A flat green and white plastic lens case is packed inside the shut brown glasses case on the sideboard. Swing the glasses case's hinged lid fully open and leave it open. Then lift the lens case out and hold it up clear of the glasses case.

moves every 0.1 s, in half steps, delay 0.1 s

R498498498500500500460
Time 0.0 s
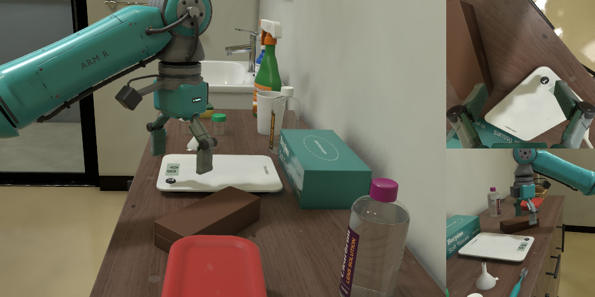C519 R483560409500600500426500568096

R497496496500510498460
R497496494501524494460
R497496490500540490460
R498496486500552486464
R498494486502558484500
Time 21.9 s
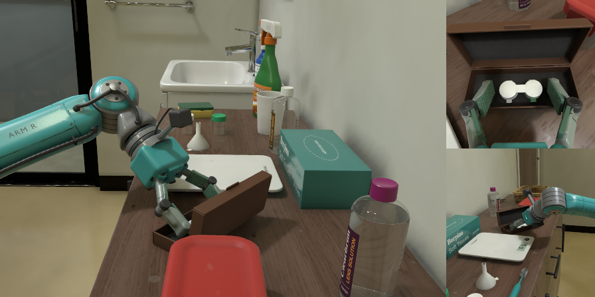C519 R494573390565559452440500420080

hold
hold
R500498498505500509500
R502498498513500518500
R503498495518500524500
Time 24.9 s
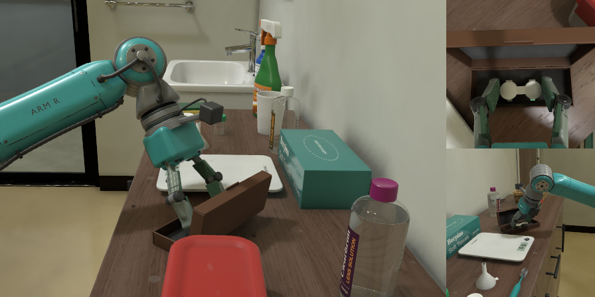C519 R494570389545583467441500419063

R483422511
R478414515
R476412518
R476416518
R478428515
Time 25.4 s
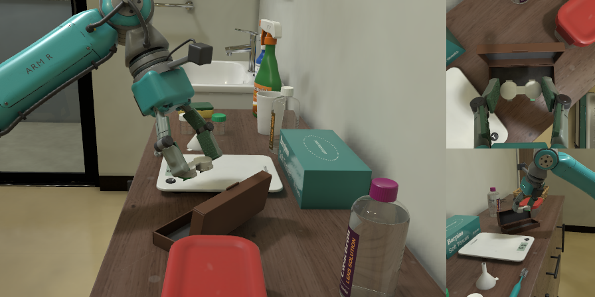C519 R490549393546583467441500419063

R483444511
R491466505
hold
hold
hold
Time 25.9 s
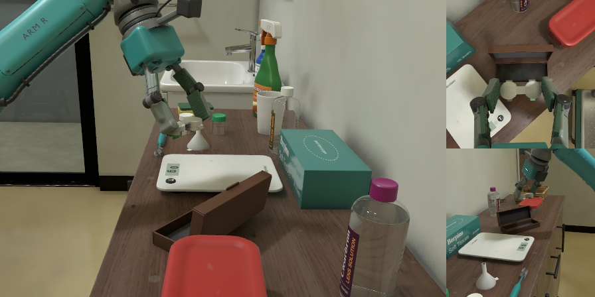C519 R486538395545583466441500419063

hold
hold
hold
hold
hold
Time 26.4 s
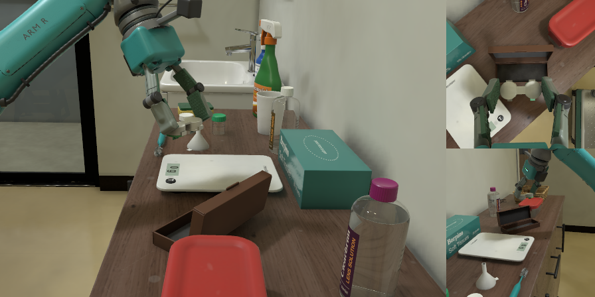C519 R486538395545583466441500419063

hold
hold
hold
hold
hold
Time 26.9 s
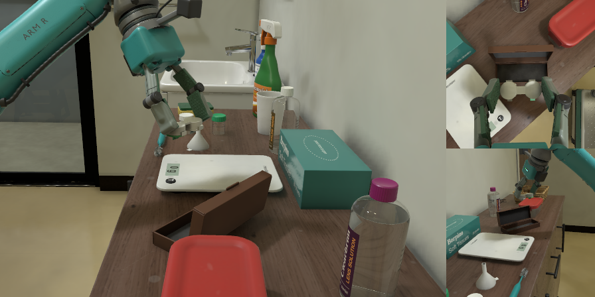C519 R486538395545583466441500419063

done
